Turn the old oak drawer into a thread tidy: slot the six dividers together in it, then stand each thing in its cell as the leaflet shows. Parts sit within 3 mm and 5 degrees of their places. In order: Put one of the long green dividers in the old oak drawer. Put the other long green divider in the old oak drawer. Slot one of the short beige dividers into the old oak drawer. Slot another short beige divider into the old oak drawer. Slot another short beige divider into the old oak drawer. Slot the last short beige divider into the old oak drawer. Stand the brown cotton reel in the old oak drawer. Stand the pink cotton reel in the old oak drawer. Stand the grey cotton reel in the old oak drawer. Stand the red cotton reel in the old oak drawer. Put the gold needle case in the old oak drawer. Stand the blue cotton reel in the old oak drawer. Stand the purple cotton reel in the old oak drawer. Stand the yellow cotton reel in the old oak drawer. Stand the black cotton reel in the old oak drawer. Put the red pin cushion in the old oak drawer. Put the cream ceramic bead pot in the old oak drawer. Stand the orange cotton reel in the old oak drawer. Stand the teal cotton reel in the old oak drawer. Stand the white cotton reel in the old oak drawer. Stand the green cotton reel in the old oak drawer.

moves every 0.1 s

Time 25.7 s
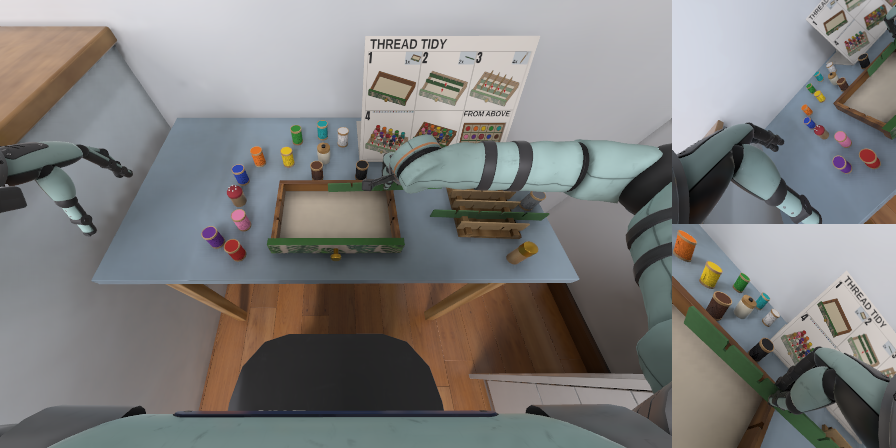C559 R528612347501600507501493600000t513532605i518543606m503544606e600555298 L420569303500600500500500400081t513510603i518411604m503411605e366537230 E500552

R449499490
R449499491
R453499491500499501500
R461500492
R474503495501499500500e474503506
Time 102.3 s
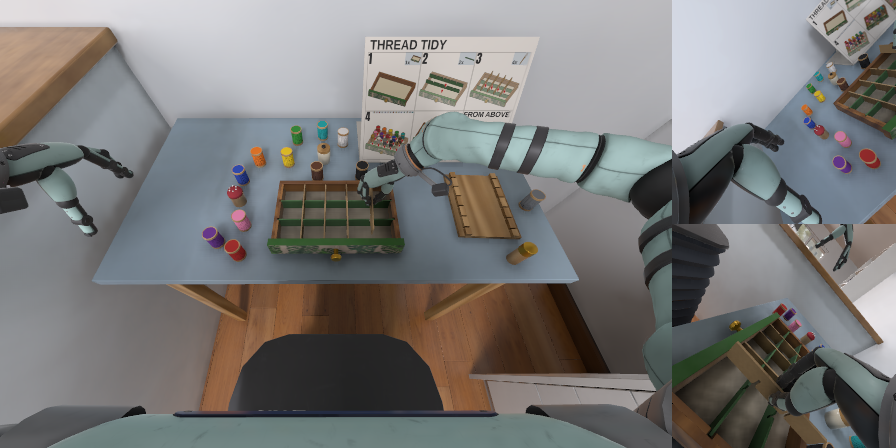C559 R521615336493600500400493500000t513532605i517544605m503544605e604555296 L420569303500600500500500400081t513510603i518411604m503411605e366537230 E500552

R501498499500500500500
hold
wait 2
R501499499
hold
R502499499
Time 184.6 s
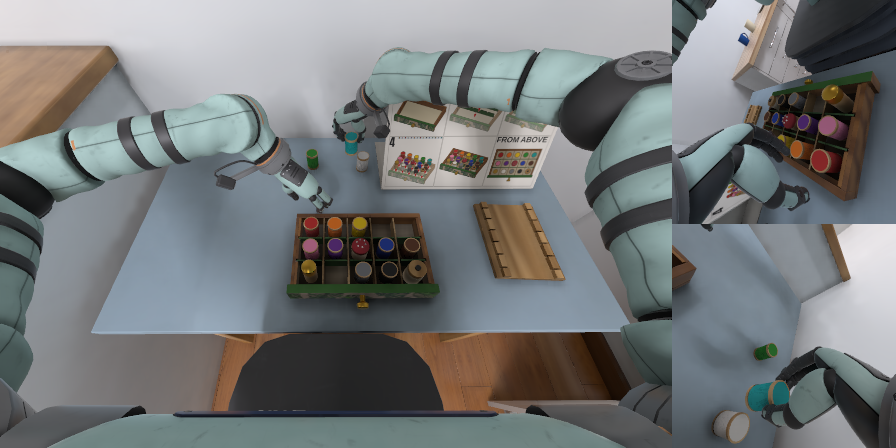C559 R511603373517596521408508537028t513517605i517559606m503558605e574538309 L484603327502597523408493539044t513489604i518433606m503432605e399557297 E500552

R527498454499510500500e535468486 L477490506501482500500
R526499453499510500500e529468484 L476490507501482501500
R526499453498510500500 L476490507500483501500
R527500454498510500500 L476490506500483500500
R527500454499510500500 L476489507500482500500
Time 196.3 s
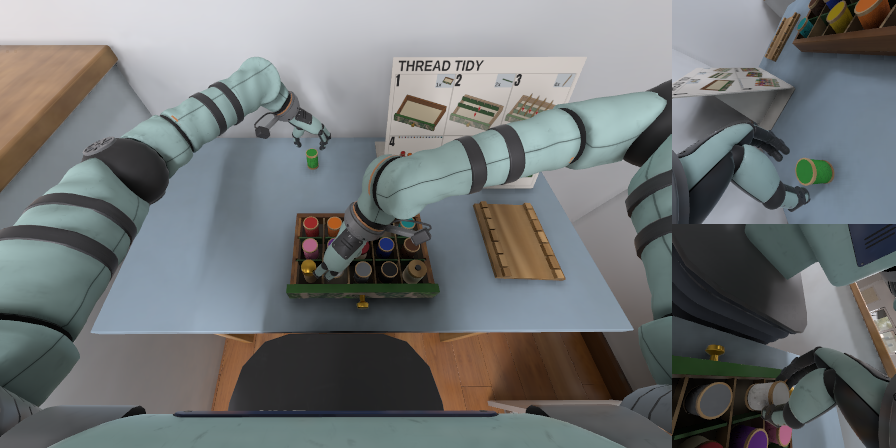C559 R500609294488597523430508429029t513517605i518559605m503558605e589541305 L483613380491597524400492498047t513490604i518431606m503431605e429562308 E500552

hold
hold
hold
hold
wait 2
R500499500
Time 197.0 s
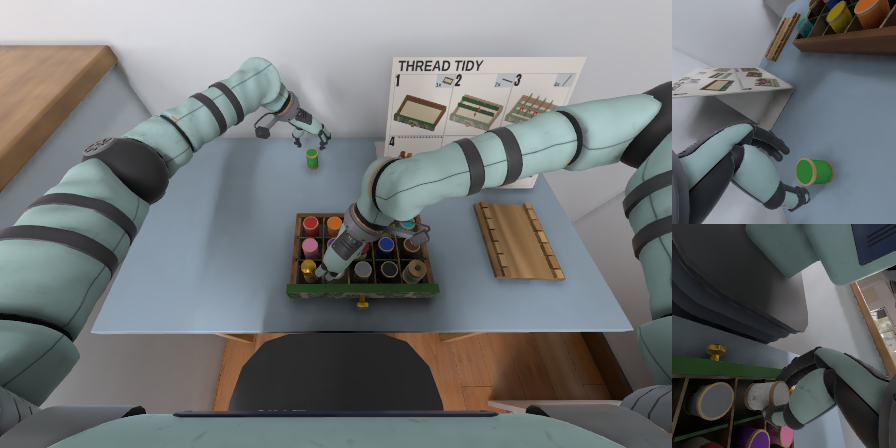C559 R500609294488597523430508429029t513517604i518559605m503559605e589541305 L483613380491597524400492498047t513490604i518431606m503431605e429562308 E500552

hold
hold
hold
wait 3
R500505498 L500503499
R500512498501500501500 L501508500
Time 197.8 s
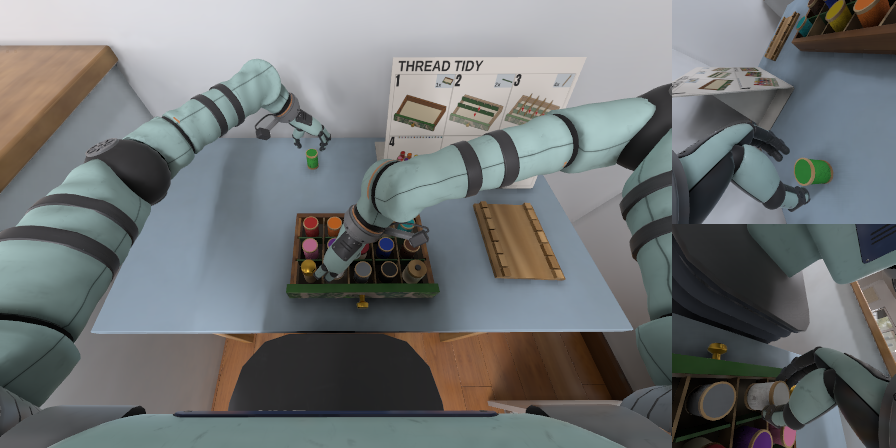C559 R500611295488597523430508429029t513517604i518559605m503559605e589542305 L484614381491597524400492498047t513490604i518431606m503431605e430563308 E500552

R500515499501500502500 L501512500
R500515499 L500513499501500500500t500497500i500503500m500503500
R500512498 L500512499t500495500i500505500m500505500
R500509498t501505499i499497499 L500509498t500495500m500505500
R500505498t500502500i500499500m500499500 L500504498t500495500i500505500m500505500
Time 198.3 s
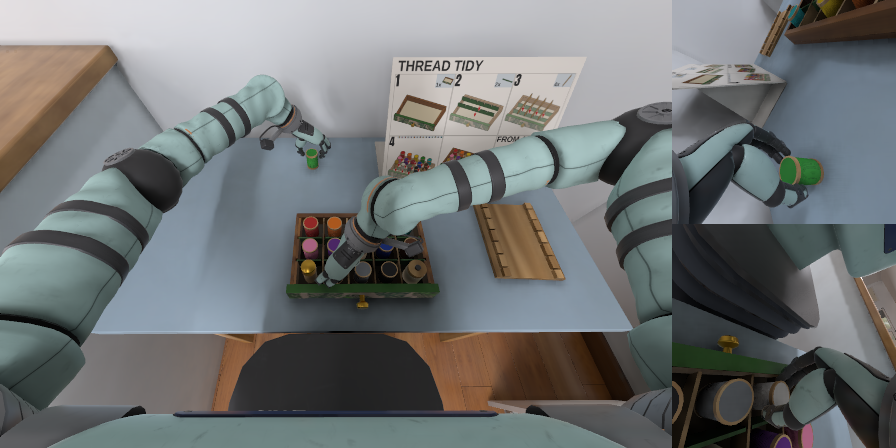C559 R500619294486596523430507429030t513517604i517559605m503559605e589548305 L484621381492597525400492498038t513486605i518435606m503435605e432566308 E500552

R500501499t500499500i500501500m500501500 Lt500496500i500506500m500505500
R500500499t500499500i500501500m500502500 Lt500496500i500506500m500505500
Rt500498500i500502500m500503500 Lt500496500i500506500m500505500
Rt500498500i500503500m500503500 Lt500501500i500501500m500505500
R499497499t500495500i500507500m500507500 Lm500505500
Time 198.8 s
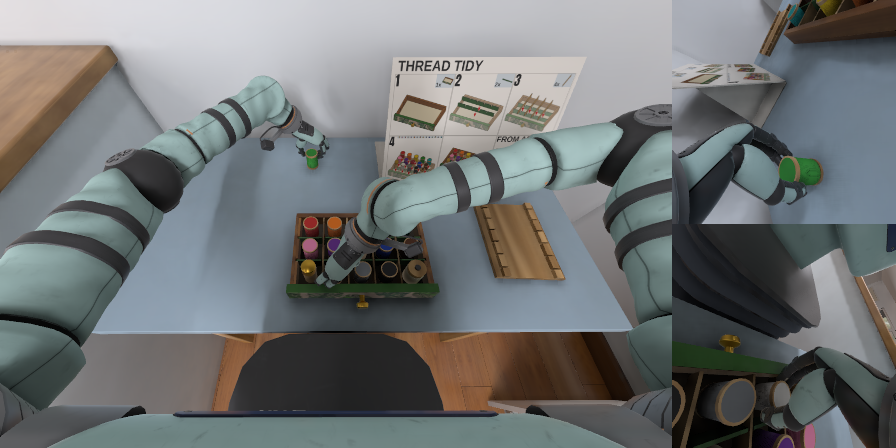C559 R500619295486596524430507429035t512514605i518561605m503562606e589549305 L484621381492597525400492498031t513485605i518440606m503442606e432567308 E500552

R499490499i500508500 Lt500496499i500504499m500500499
R501482499t501500500i500504500m500502500 L499496498t501490498i499507498m500500499
R505474501500501500500t500496500i500505500m500505500 L499490498t500492499i500505499
R510470503500503500500t500492500i500509500m500509500 L500482498i500505499
R520477509500509500500i500508500 L501471497t500493499e495484503
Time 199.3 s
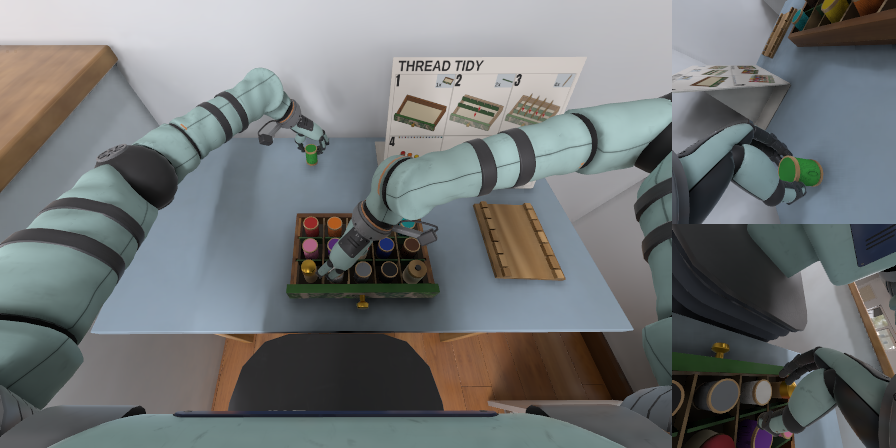C559 R504607296487596524427507432054t513507605i518573606m503573606e592542303 L484616381492597525400492498029t512483604i518441605m503442605e431565308 E500552

R531488514500516500500 L503463495500499500500t501493499i499506499m501502500e492480503
R537495517500518500500 L510465486500495500500t501492499e486482501
R538498518499518500500 L519473474500490500500i499507499
R538498519499518500500t500499500 L525484465500487500500t501490498m500502499
R538499519500518499500 L529494460499486499500
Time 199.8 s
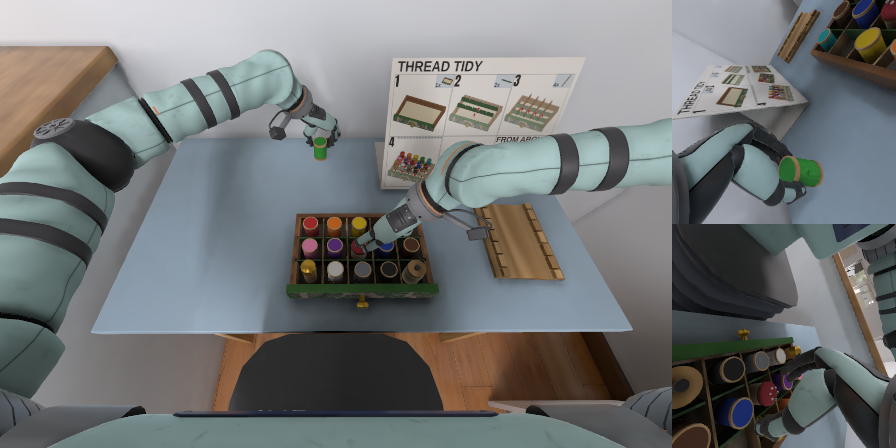C559 R524606307495596526408506461060t512503605i518576605m503575606e611537290 L493603369487596524402491482029t512483604i518441606m504442605e421555308 E500552

R539499519500518499500e522490474 L531498458499485499500i500507498
R539498519500518499500e520490474 L531499458499485499500t501491499
R538498520500518499500 L532499458499485499500
R538498520500519499500 L532498458500484500500
R538498519500519499500 L531499458499484500500
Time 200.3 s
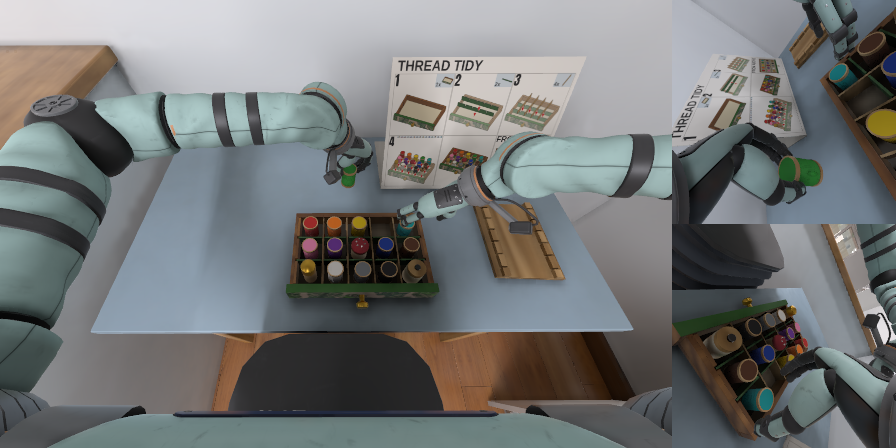C559 R547605318506597525400507496060t512503605i518576605m503575606e622533274 L510603346481596519412492454029t512483605i518442606m504442605e425549310 E500552

R538497519500518500500 L531499458499485499500
R538498519500518500500 L530498458500485499500
R538498520500518499500 L529499460500485500500
R538497520500518499500 L525504466499486500500
R538497519500518499500 L519510473499489500500
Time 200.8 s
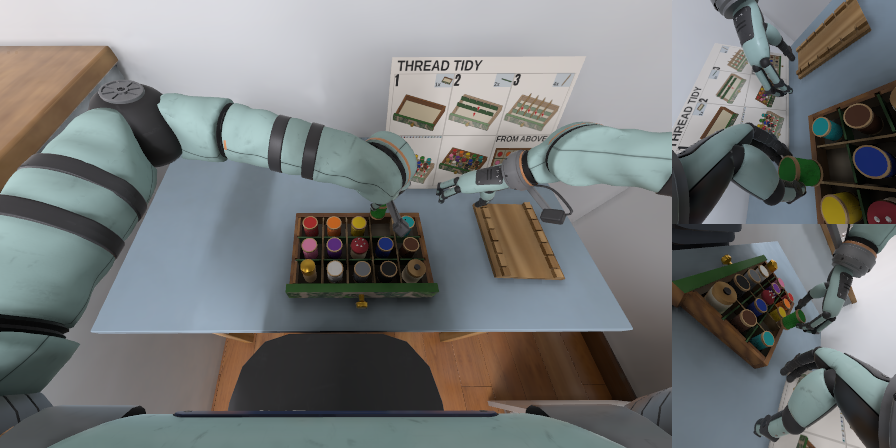C559 R568605329514597521405507530060t512503605i518576605m503575606e627531264 L525604326477597513427492432029t512483605i518442606m504442605e443546312 E500552

R537498519500518499500 L510512484500494500500
R537498520500518499500 L503512493
R534497518500517499500 L500507497
R530497516501515499500e500498499
R523498511501511499500e499497501
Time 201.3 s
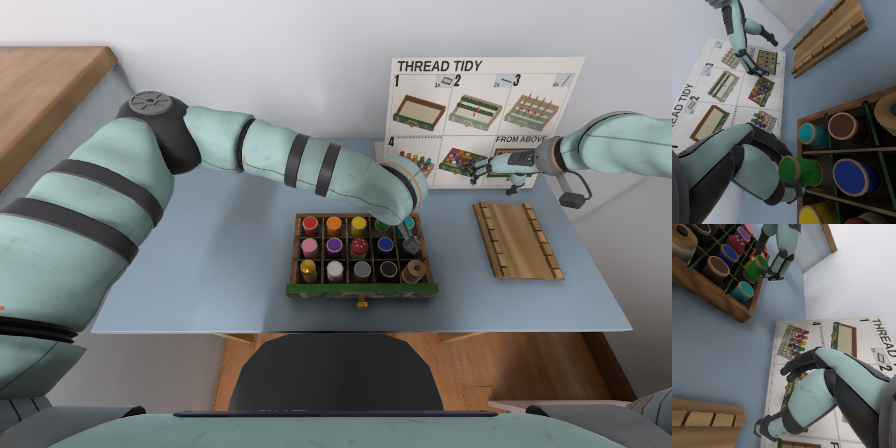C559 R588605340520597516419507558060t512503605i518576605m503575606e628530261 L528609323477596512430492429029t512483605i518442606m504442605e448549311 E500552

R514498506500507499500
R506498503500504499500 L499499499
hold
hold
hold
L499498499
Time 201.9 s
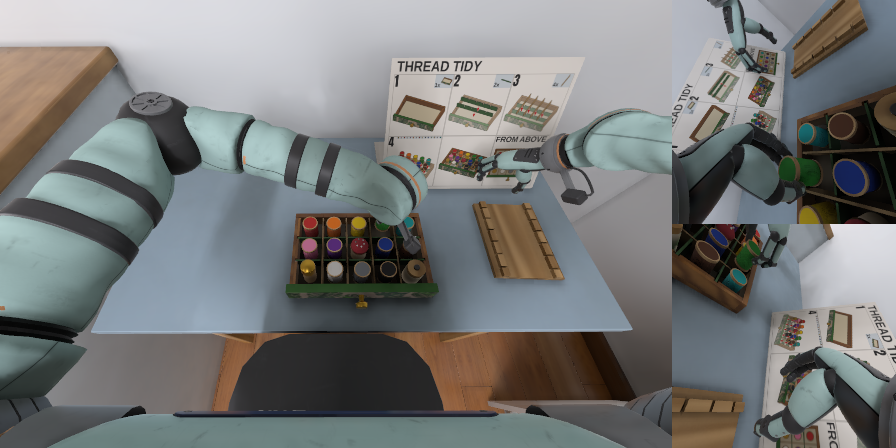C559 R591605341522597514422508562060t512503605i518576605m503575606e628530261 L527609323477597512430492429029t512483605i518442606m504442605e448549311 E500552

Lt502491499
hold
hold
hold
hold
R498498499 L498499499
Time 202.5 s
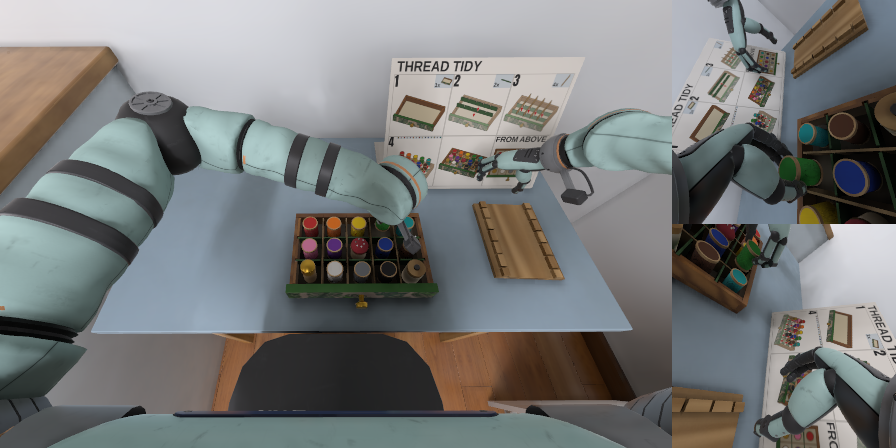C559 R591605341522597514422508562060t512503605i518576605m503575606e628530261 L527609323477597512430492429029t513483605i518442606m504442605e448549311 E500552

hold
hold
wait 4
L499505500
L499511500500500499500
L500514499499500499500
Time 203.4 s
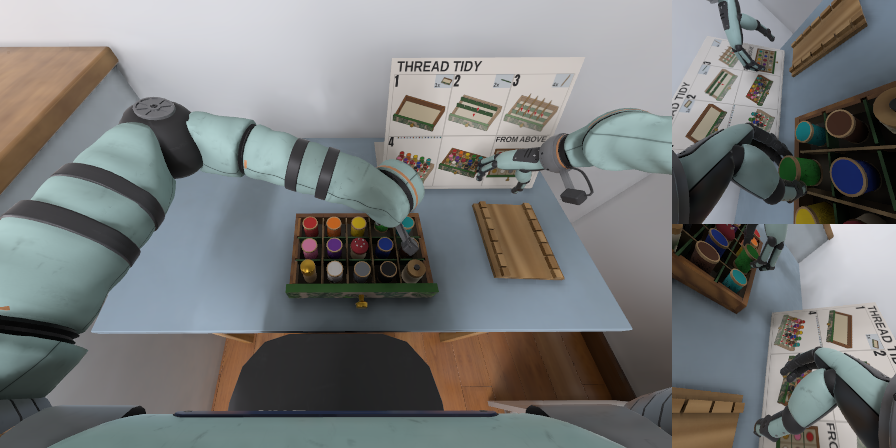C559 R591605341522597514422508562060t512503605i518576605m503575606e628530261 L527612323477597512430492429029t513483605i518442606m504442605e448551311 E500552

L500515499499500499500
L499512499
L499508499t501493499i500505499m500501500
L499505499t500498500i500502500
L499502499t500501500i500499500m500499500
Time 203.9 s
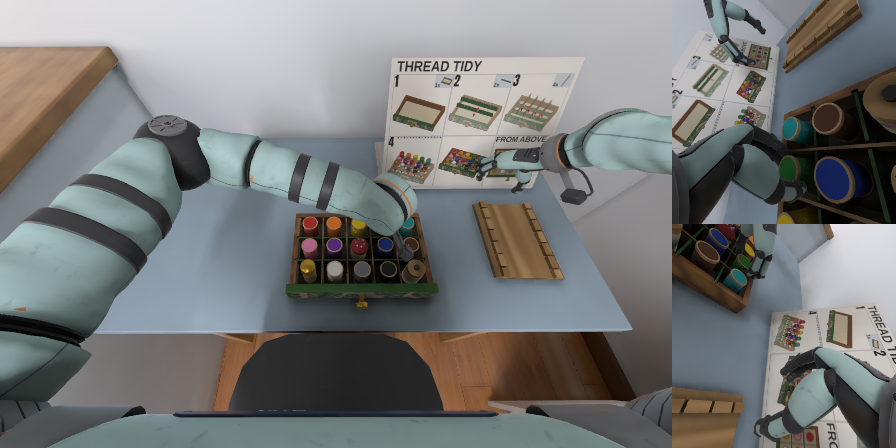C559 R591605341522597514422508562060t512503605i518576605m503575606e628530261 L528619323478597511430492429029t513483605i518441606m504442605e448556310 E500552

Lt500501500i500499500m500499500
Lt500502500i500498500m500498500
Lt500502500i500498500m500497500
L499497499t500505500i500494500m500494500
L499491499i500493500m500493500
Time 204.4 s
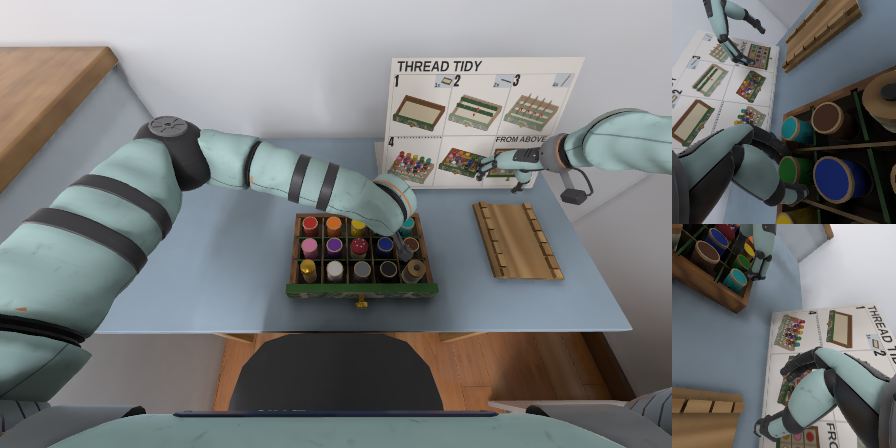C559 R591605341522597514422508562060t512503605i518576605m503575606e628530261 L528618323478597511430492430039t513488605i518436606m503437605e448556310 E500552

L498483499t500499499i500499499m500498500
L493473500t500503499i500496499m500495500
L486467501500498500500t500508500i500491500m500491500
L471475505500495500500t500509500i500490500m500490500
L456487509500492500500
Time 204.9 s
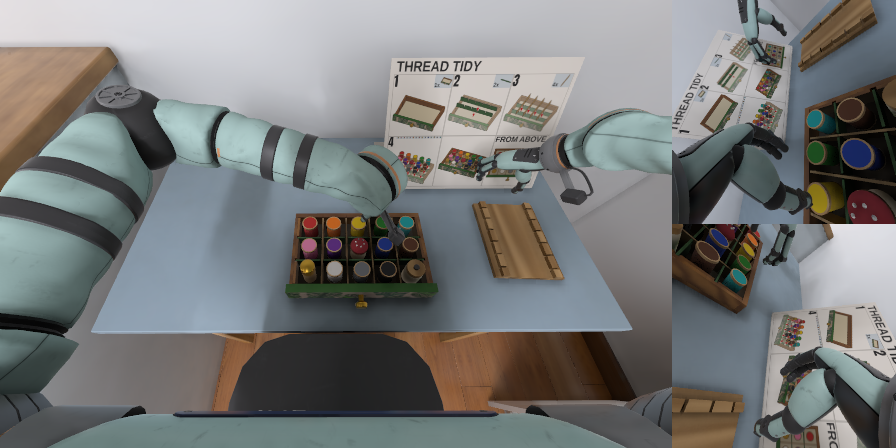C559 R590605341521597514422508562060t512503605i518576605m503575606e627530261 L518606325478597510433493426057t513495605i518426605m503426605e441547312 E500552

L449495510500491501500
L448498510500491501500
L448498509500491501500
R499498498 L448498509500491501500
L448499510500491501500
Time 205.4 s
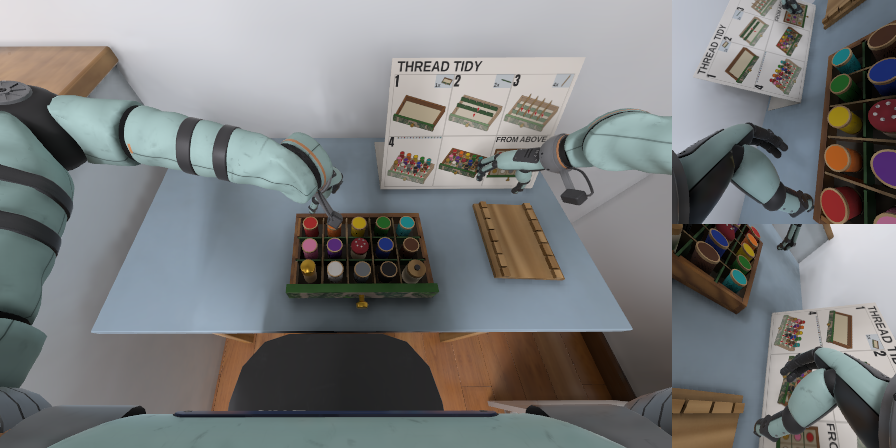C559 R591605341522597514422508562060t512503605i518576605m503575606e628530261 L490605331476597507446493416060t513497604i518424605m503424605e417544308 E500552

L448499510500491501500
L448499510499490501500
L448498510499491500500
L448498510500491500500
L449498509501491501500
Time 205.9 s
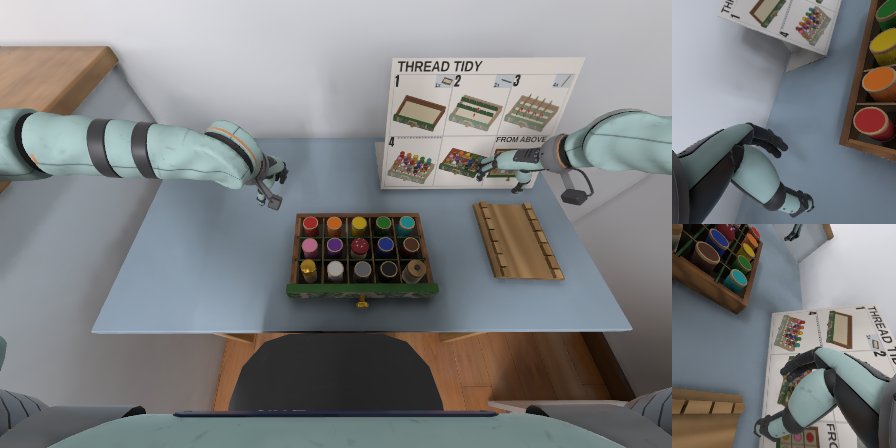C559 R591605341522597514422508562060t512503605i518576605m503575606e628530261 L462605337475597502462492408060t513497604i518424605m503424605e395542296 E500552

L455498508500492501500
L462498507500493501500
L472499506500495501500
L482499503500497500500
L491499501
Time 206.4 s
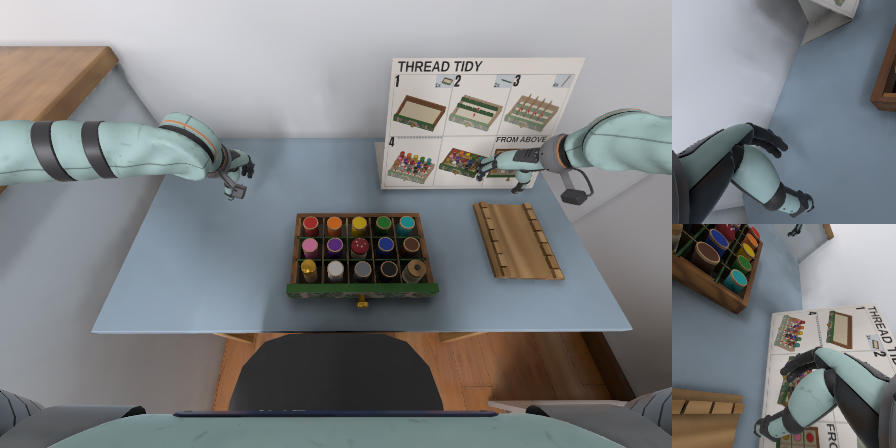C559 R591605341522597514422508562060t512503605i518576605m503575606e628530261 L446605340475597500471492405060t513497604i518424605m503424605e385540287 E500552

hold
L500498499
hold
hold
hold
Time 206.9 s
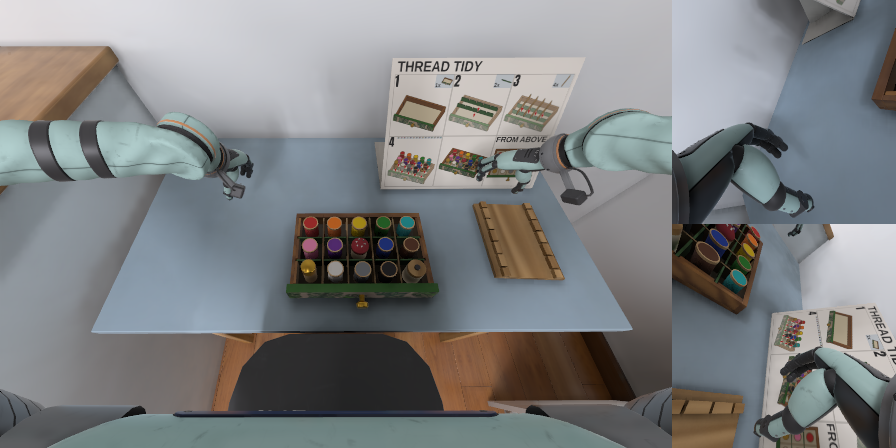C559 R591605341522597514422508562060t512503605i518576605m503575606e628530261 L446605340475597500471492405060t513497604i518424605m503424605e385540286 E500552

hold
L500499499
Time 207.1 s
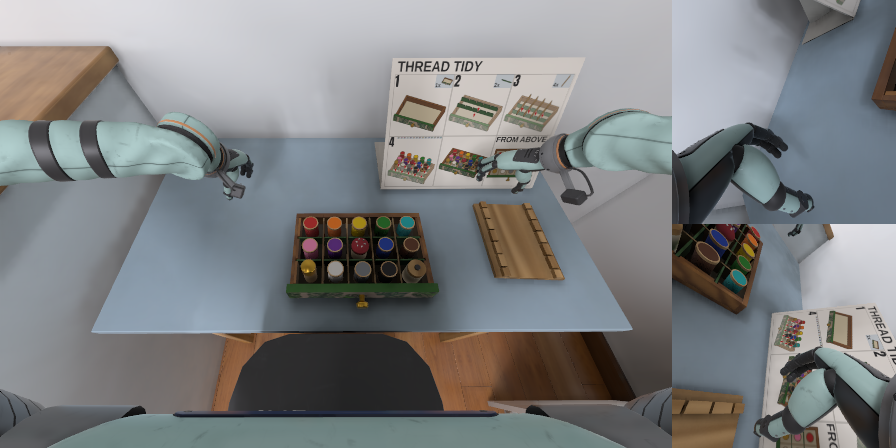C559 R591605341522597514422508562060t512503605i518576605m503575606e628530261 L446605340475597500471492405060t513497604i518424605m503424605e385540286 E500552

hold
hold
hold
hold
hold
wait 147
done
